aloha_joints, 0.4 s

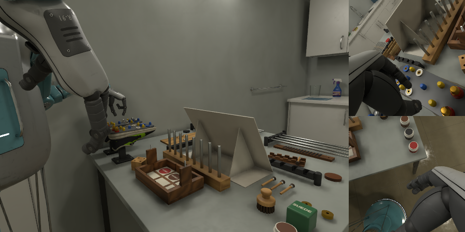R joints 84 18 -69 84 -84 95 -114, 412 -6 378, -72 23 -65, 69 19 -70, 96, tips 15 -12 123, 21 106 124, 4 106 125. L joints -49 16 94 103 79 -81 -37, -13 649 250, 1 1 -100, -87 -50 -2, 14, tips 15 -26 124, 15 -67 125, 7 -43 74. Torso joints 433. Base. Camera 655 -191 416, -38 91 -18, 92 38 -4
[-0.854, 0.278, 1.649, 1.792, 1.374, -1.409, -0.645, 0.15, 0.015, -0.026, 0.124, 0.015, -0.067, 0.125, 0.007, -0.043, 0.074, 1.469, 0.317, -1.209, 1.459, -1.472, 1.660, -1.990, 1.00, 0.015, -0.012, 0.123, 0.021, 0.106, 0.124, 0.004, 0.106, 0.125, 0.433, 0.000, 0.000, 0.000]

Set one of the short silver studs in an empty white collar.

[-0.853, 0.282, 1.646, 1.783, 1.374, -1.408, -0.650, 0.15, 0.015, -0.027, 0.124, 0.015, -0.067, 0.125, 0.006, -0.043, 0.073, 1.471, 0.311, -1.211, 1.455, -1.473, 1.660, -1.988, 1.00, 0.015, -0.012, 0.123, 0.021, 0.106, 0.124, 0.004, 0.106, 0.125, 0.433, -0.003, 0.038, -0.025]
